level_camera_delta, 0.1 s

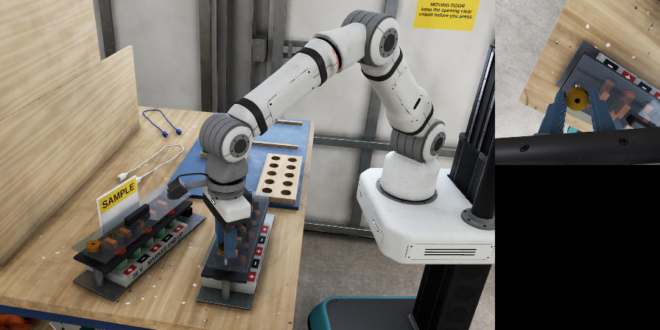R -28 533 677, 0 100 0, -44 0 90, 27. Camera 667, 1 47 88, 100 -2 0

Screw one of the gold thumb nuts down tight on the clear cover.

R500512500500500500473
